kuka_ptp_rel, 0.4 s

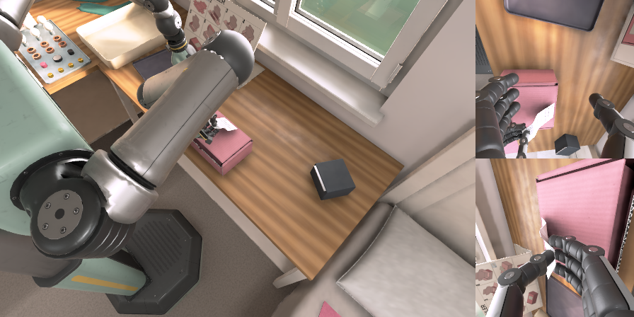R joints 104 -6 -128 119 -72 -40 36, 487 -10 926, 65 0 -76, -76 -1 -65, 0, tips 0 -9 144, 23 1 145, 0 5 147, -23 3 145. L joints 109 39 -121 105 -54 6 -25, 557 164 970, 14 -19 -97, 99 0 14, 100, tips 0 59 145, 23 -57 146, 0 -58 146, -23 -58 146. Torso joints 784. Base. Camera 149 -462 1696, 36 33 -87, 72 -69 3

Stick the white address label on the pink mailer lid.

R: PTP_REL {A1 -4.08, A2 -4.47, A3 -3.05, A4 -1.25, A5 -3.21, A6 -3.84, A7 6.61}
L: PTP_REL {A1 -3.63, A2 -20.46, A3 -0.03, A4 -15.30, A5 -4.38, A6 1.34, A7 6.91}
